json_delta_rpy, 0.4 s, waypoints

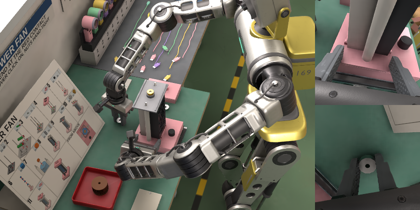R 524 -78 14, 0 0 -100, 78 -63 0, 25. L 426 64 60, -34 -84 -42, -93 38 0, 73. Base. Camera 413 1163 1459, -2 -67 -74, -100 7 -4

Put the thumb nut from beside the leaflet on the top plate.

{"right": {"position": {"x": -0.2, "y": -0.3, "z": 7.0}, "rotation": {"roll": 0.0, "pitch": 0.0, "yaw": -0.1}, "grip": 0.00}, "left": {"position": {"x": -0.4, "y": 0.5, "z": -2.2}, "rotation": {"roll": 0.4, "pitch": -0.2, "yaw": 0.0}}}
